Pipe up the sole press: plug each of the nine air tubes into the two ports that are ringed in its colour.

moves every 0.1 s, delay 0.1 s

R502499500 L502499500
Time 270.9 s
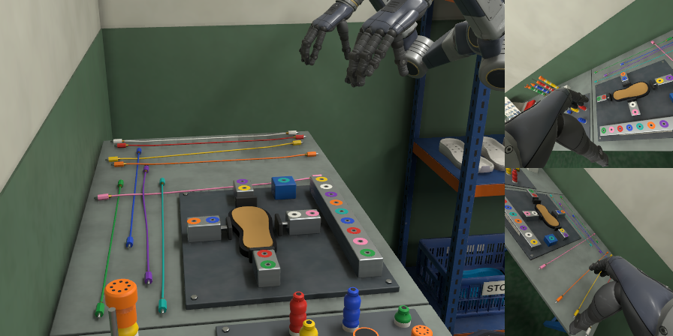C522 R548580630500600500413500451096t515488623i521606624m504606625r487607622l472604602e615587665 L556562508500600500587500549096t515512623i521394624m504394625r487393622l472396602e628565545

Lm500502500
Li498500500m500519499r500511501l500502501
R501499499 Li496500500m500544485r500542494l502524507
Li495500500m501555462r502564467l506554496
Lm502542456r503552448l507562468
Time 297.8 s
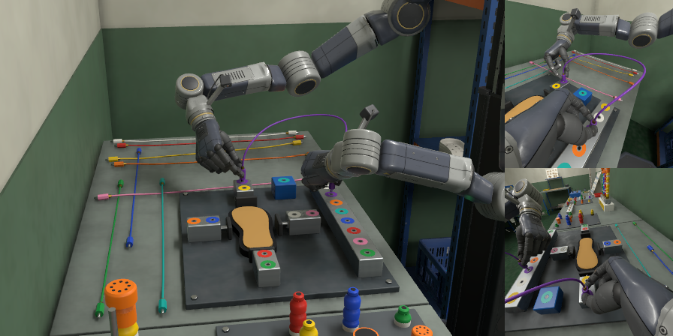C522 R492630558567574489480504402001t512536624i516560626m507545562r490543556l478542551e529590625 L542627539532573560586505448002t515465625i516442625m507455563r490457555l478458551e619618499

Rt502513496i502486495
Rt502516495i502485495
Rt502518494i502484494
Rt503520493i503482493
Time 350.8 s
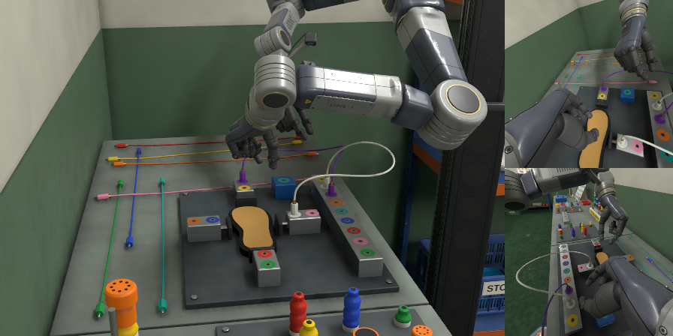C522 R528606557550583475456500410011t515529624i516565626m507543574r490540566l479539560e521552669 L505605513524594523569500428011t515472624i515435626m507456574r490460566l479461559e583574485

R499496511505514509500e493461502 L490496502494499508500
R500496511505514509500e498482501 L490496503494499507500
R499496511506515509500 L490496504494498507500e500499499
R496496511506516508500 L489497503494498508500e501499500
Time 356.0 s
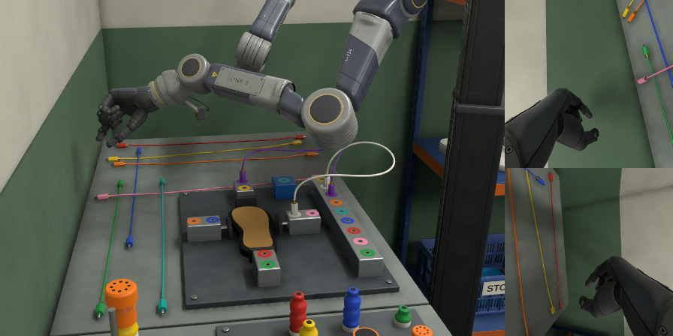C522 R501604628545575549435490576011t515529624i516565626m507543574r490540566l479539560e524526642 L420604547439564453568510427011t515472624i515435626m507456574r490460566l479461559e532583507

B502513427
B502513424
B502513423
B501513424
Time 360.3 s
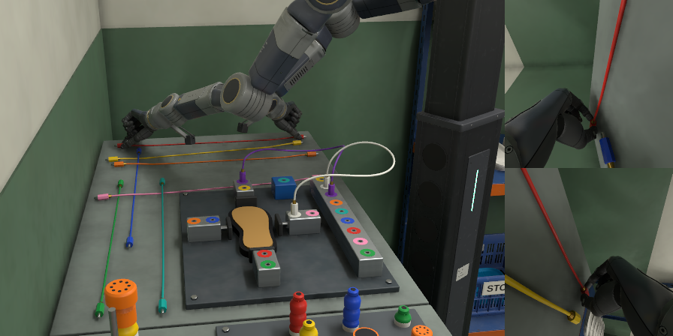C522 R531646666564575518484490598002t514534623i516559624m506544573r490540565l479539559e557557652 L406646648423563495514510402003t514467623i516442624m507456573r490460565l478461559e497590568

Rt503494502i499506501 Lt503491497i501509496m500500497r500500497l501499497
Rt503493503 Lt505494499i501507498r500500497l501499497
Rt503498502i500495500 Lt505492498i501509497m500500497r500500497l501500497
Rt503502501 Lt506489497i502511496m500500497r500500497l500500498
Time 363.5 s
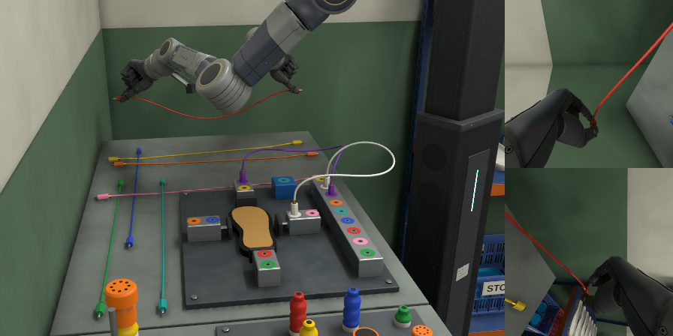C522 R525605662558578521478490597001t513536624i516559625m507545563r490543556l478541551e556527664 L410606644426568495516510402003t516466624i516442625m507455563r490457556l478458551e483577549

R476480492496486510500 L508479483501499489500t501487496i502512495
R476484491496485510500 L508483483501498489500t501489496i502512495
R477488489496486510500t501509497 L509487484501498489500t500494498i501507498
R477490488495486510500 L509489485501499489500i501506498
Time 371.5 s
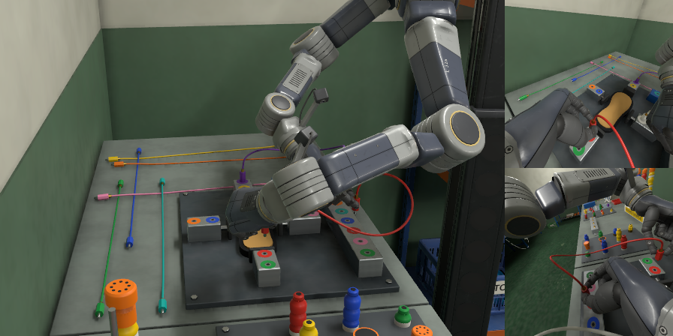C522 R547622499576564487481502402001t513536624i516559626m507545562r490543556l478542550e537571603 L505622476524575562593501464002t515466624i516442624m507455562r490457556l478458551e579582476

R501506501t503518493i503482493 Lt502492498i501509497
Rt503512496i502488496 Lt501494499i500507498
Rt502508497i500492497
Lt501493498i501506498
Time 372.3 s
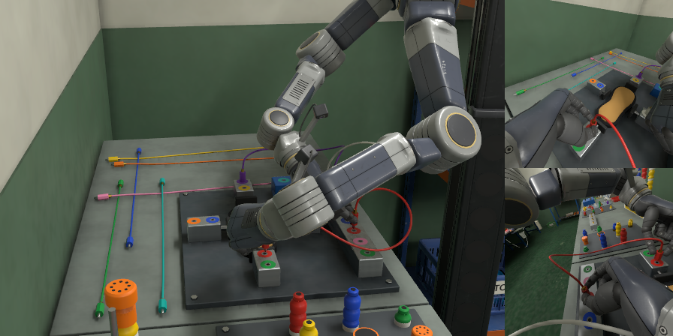C522 R547628499575564487481502402001t512536623i516559626m507545562r490543556l478542550e540572600 L505627476523576561593501464002t515466624i516442625m507455562r490457556l478458551e579582477

hold
hold
hold
hold
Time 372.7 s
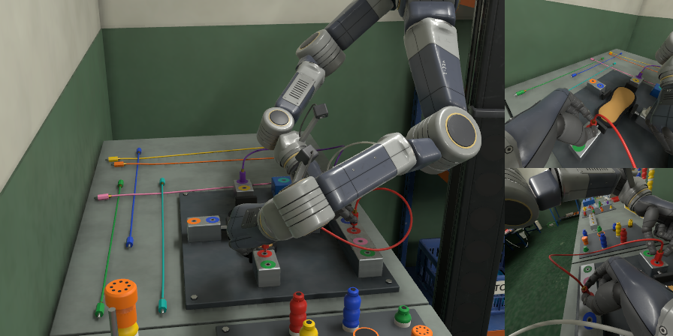C522 R547628499575564487481502402001t512536623i516559626m507545562r490543556l478542550e540572600 L505627476523576561593501464002t515466625i516442625m507455562r490457556l478458551e579582477

hold
R502500501500500499500 L500499500501500500500
R502501501500500498500 L500500500
R502502501
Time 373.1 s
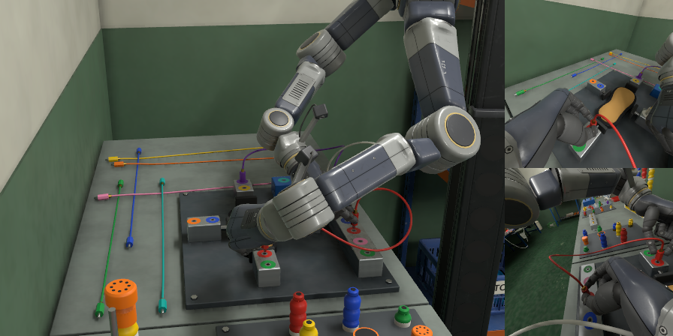C522 R547628499576563487481502402001t512536623i516559626m507545562r490543556l478542550e540572600 L505627476523575562593502464002t515466625i516442625m507455562r490457556l478458551e578582477

L501501500
R502501502 L501501501
R501502502 L501501501
R501503502 L502502501
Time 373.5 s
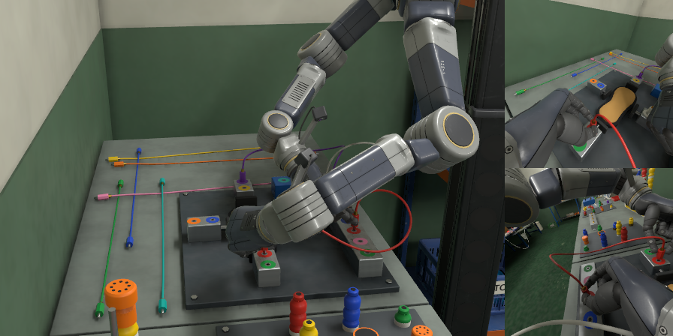C522 R547629499576563487481503402001t512536623i516559626m507545562r490543556l478542550e541572599 L505628476523575562593502464002t515466625i516442625m507455562r490457556l478458551e578582477

R502503502 L502502501
hold
Rt502511497i502490497 Lt501490497i502511496
Rt502513496i502488496 Lt501488496i502513495
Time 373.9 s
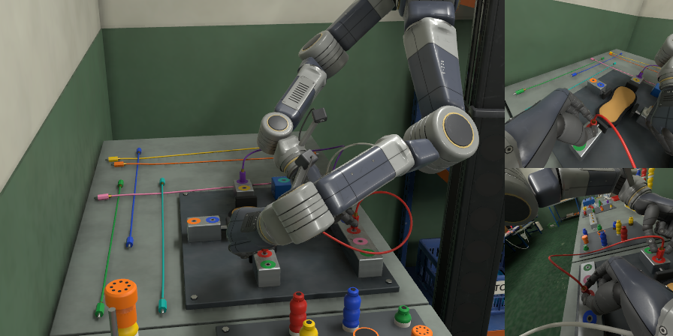C522 R547630499577563486481502402001t513536623i516559625m507545562r490543556l478542550e541573599 L505629476523575562593502464002t516466625i516442625m507455562r490457556l478458551e578582477

Rt502515495i502486495 Lt501486495i502514494
R501501502500500500500t503519493i503481493m500500501l501500501 Lt502481493i503518492
R501503502500500498500t504529487i505472487r500500501 L501502501t503471487i505527486m500500501l500500501
R501506502501500497500t505531484i506469484 L501503502t504468485i506530484
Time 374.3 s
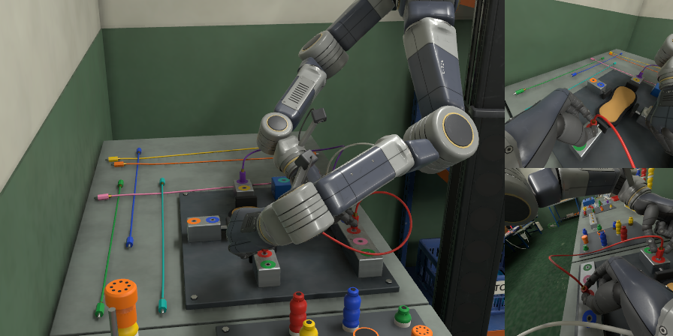C522 R547630500577562486481502402000t513537623i516559625m507545563r490543556l478542551e541573599 L505629476523575562593502464001t516466624i516443625m507455562r490457556l478458551e578582477

R502507503501500498500t505532484 L502504502
R503508503r500500499 L502505501i506531483
R503510504 L502506501l501500500
R503511504t505530485 L502506502500500500500
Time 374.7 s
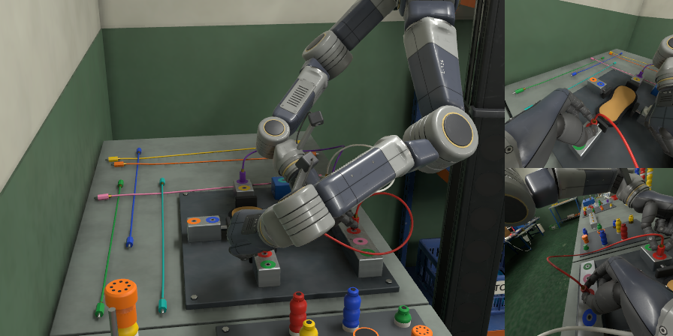C522 R547631500579560486481503402000t513538623i516559625m507545563r490543556l478542551e543572596 L505630476523575562593502464000t516465624i516443625m507455563r490457556l478458551e577582477

L502506502
hold
hold
R503507504
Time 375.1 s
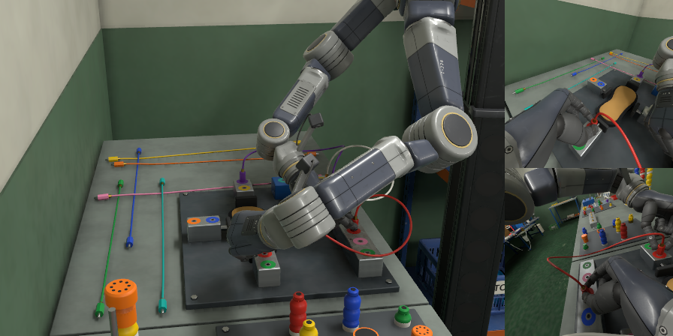C522 R547632500579560486480503402000t513538623i516559625m507545563r490543556l478542551e544572595 L505630476522575563593503464000t517464624i516443625m507455563r490457556l478458551e577582477

hold
hold
L502505501
L502506500t502466483i507534481m500500499
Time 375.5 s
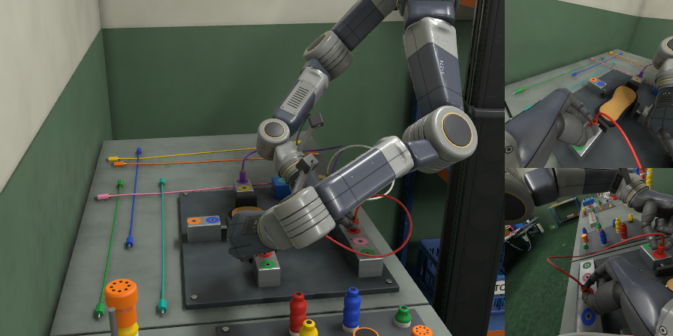C522 R547632500579560486480503402000t513538623i516559625m507545563r490543556l478542551e544572595 L505630476522575563593503464000t517464624i516443625m507455563r490457556l478458551e577583477

L502507501t502465482i507534480
L503507502
L503507502t501465482
hold
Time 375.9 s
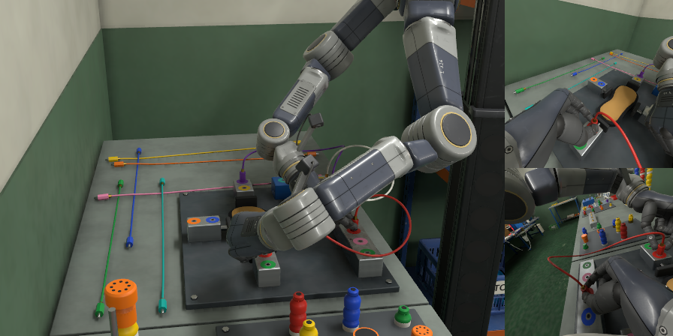C522 R547632500579560486480503402000t513538623i516559626m507545563r490543556l478542551e544572595 L505630475522575563593503464000t518464624i516443625m507455562r490457556l478458551e577582477

hold
L503507502
L503508502
hold
L503508502t502465481
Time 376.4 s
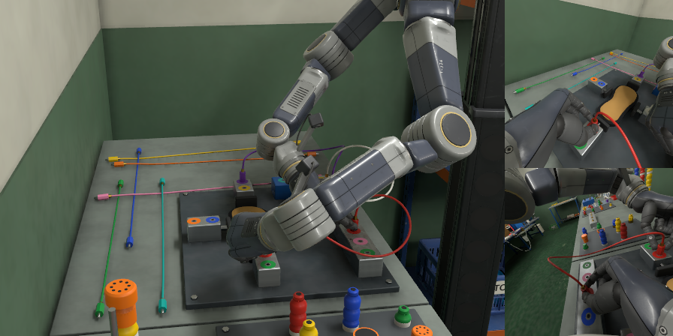C522 R547632500579560486480503402000t513538623i516559626m507545563r490543556l478542551e544572595 L505631475522575563593503464000t518464624i516443625m507455562r490457556l478458551e577582477

hold
Lt503470484i506529483
hold
Lt503478489i505524486m500500501
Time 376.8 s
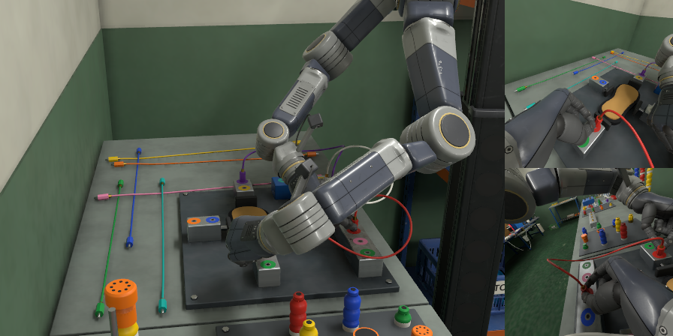C522 R547632500579560486481503402000t514538623i516559625m507545563r490543556l478542551e544572596 L505632474522575562593502464000t516456621i517448623m507455562r490457556l478458551e576582477

Lt500502502i500499501m499501512r500503510l501503508
L504503505t500500501i500501500m499501510r500502509l501502507
Lr500501506l500501505
Lm500499500
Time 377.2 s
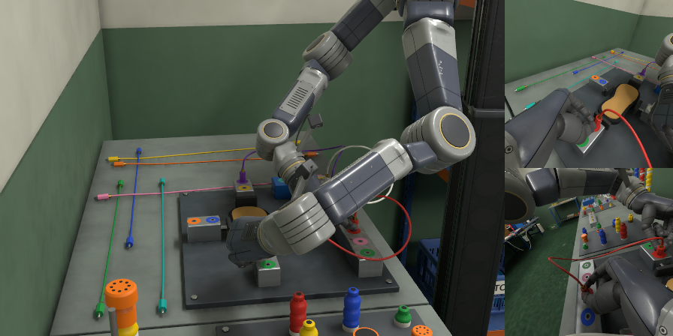C522 R547632500579560486481503402000t514538623i516559625m507545563r490543556l478542551e544572596 L505632475522575562593502464000t515457622i516445624m506456572r490459564l479461558e577582477

Lm500500499r500500499l500500499
L502501502500500500500t500502501i500500499l501500500
L500500500500500501500t500509502i499494501m500500502r500500501l500500501
L500499501t500513502i499490501r500500502l500500502
L500498501t501513501i499490501m500500502
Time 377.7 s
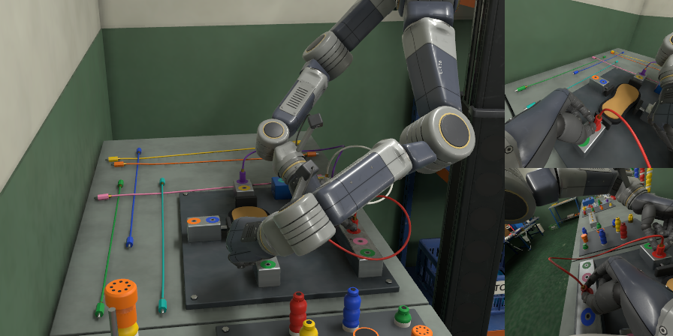C522 R547632500579560486480503402000t514538623i516559626m507545563r490543556l478542551e544572596 L505632474521575562593503464000t515462624i516443625m506456572r490459564l479461558e576582477

Lt500508500m500500501
Rt504529486i506468484m500500499l500500499 L501498500t500503500r500500501
hold
hold
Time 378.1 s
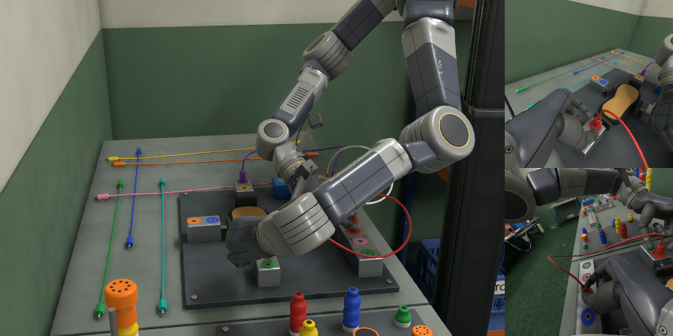C522 R547632500579560486480503402000t513538623i516559625m507545563r490543556l478542551e544572596 L504632474521575562593503464012t515472624i515435625m506456574r490460566l478461559e576582477

hold
hold
hold
L502494504499500498500
L503489507497500496500
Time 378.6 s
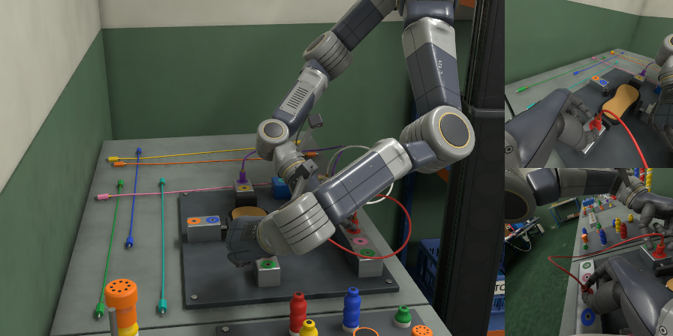C522 R547632500579560486481503402000t513538623i516559625m507545562r490543556l478542550e544572596 L504632474522575562593503464012t515472624i515435625m506456574r490460566l478461559e576582477

L503488509496500496500
L503489508497500496500
L502493504
L502497501500500499500
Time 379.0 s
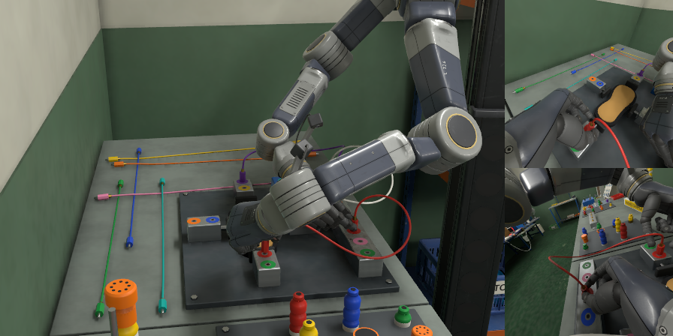C522 R547632500579560486480503402000t513538623i516559625m507545562r490543556l478542550e544572596 L505627477526577559593495464012t515472624i515435625m506456574r490460566l478461559e579583477

L501499501
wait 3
Rt503529486i506467483 L501499500499500500500t500496500i500502500
Lt501486497i501511497m500500498r500500498l500500499
L501499500t500495499i500503499m500501500r500501500l501500500
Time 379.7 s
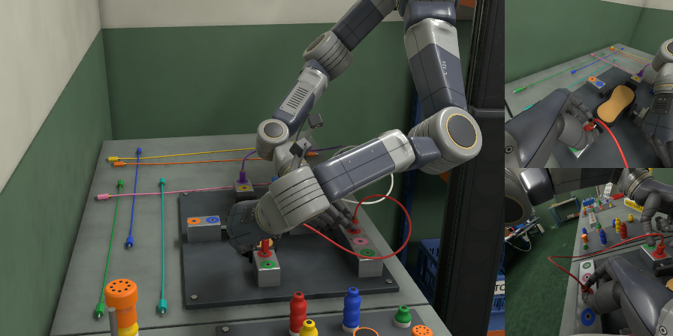C522 R547632500579560486481503402000t513538623i516559626m507545562r490543556l478542550e544572596 L505627477527576559593495465011t515471624i515435625m506456574r490460566l478461559e579583477

Lt501487496i502512496m500500498r500500498l501500498
Lt499507502i499495502m500500502r500500501l500500501
Lm500500501
Lt499509502i498493502
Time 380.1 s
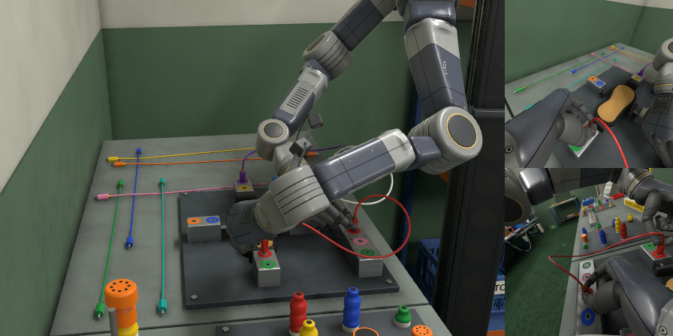C522 R547632500579560486480503402000t513538623i517559626m507545562r490543556l478542550e544572596 L505627477527577558593494465000t515462623i516443623m506456573r490460565l479461558e579583477

Lt500497501i500502501
Lt500494500
Li501505500
Lt501495499i501504499
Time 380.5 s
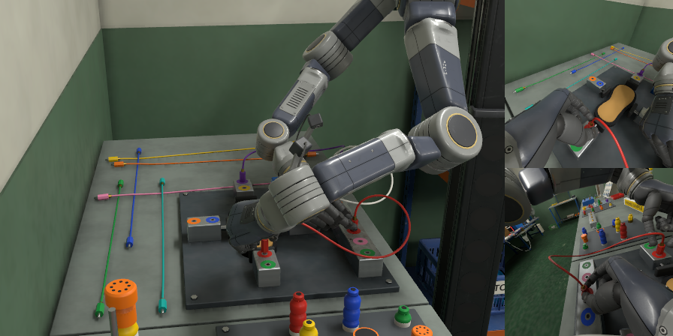C522 R547632500579560486480503402000t513538623i517559626m507545562r490543556l478542550e544572596 L505627477527577558593494465003t515466625i515440626m506456574r490460566l478461560e579583477

Lt501492498i501508498m500500498r500500498l501500498
Lt501492498i501507498m500500497r500500497
Lt500495499i500504499m500500497l501500497
Lm500500497r500500497
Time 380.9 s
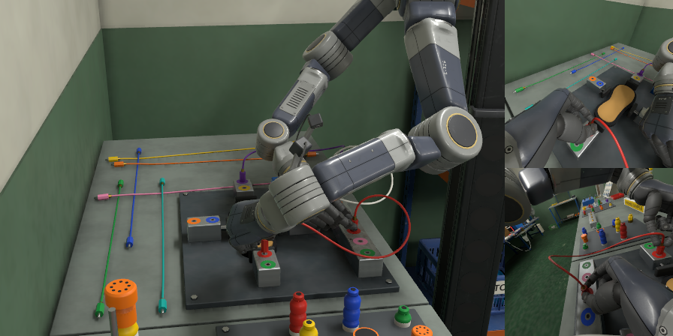C522 R547632500579560486480503402000t513538623i517559626m507545562r490543556l478542550e544572596 L505627477527577558593494465000t515462624i516444625m506456571r490460564l479461558e579583477

Lm500500497r500500497l500500498
L501500500m500500497r500499498l500499498
L501501498
L500502498t500496499
L501503499t500497499i500502499m500500501
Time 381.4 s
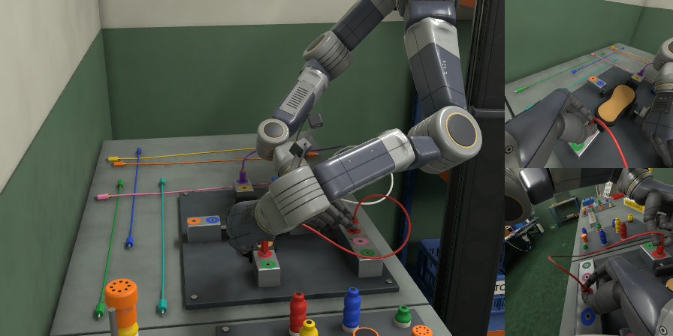C522 R547632500579560486480503402000t513538623i517559626m507545562r490543556l478542550e544572596 L505627476527577558593495465000t515462625i516444625m506456568r490459561l479460555e579582477

L502505501i500502500r499500501l500501501
L502506501t499498499i500501500m500500502
L502507501t499497499i500502500r500500502l500501502
Lt499497499
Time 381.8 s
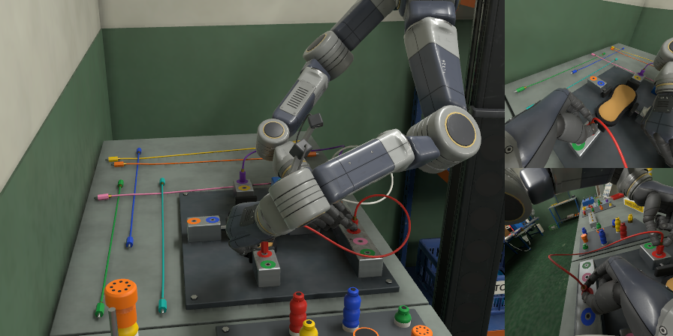C522 R547632500579560486480503402000t513538623i517560626m507545562r490543556l478542550e544572595 L505627476526577559593495465000t516462624i516444625m506456570r490459562l479460556e579582477

Li500501500m500500501
hold
Lt499497500m500500501
Lm500500501r500500501
Ll500500501
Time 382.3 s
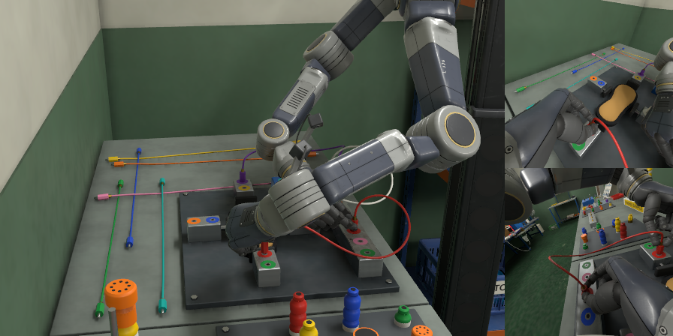C522 R547632500579560486480503402000t513538623i517559626m507545562r490543556l478542550e544572595 L505627476526577559593495465000t517463625i517444625m506456571r490459563l479461557e578582477

L503506502t498497499m500500501
Rt504528486 L503508502
hold
L502508501
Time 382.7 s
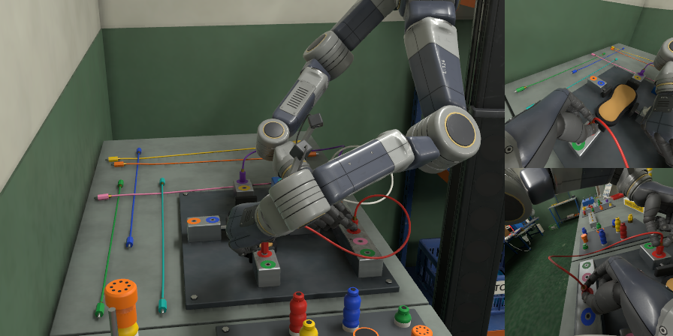C522 R547632500579560486480503402000t513538623i517560626m507545562r490543556l478542550e544572595 L505628476526577559593495465000t517463625i517444625m506456572r490459564l478461558e578582477

hold
hold
L503506502
hold
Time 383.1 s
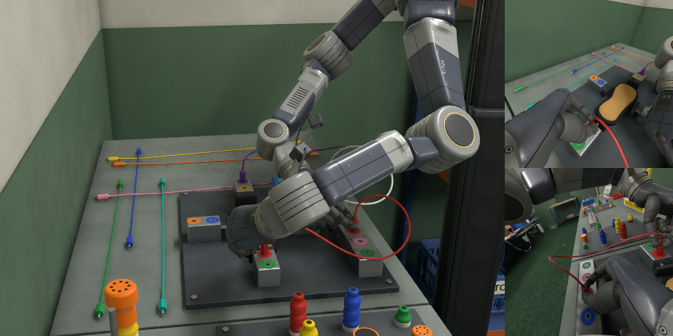C522 R547632500579560486480503402000t513538623i517560626m507545562r490543556l478542550e544572595 L505628476526577559593495465000t517463625i517444625m506456572r490459564l478461558e578582477

L502504501r500500501
L501502500t498502500i499497500m500500501l501500501
L501501500t498507500i498492500m500500502r500500502
L501500500t498508499i498491500l500500501
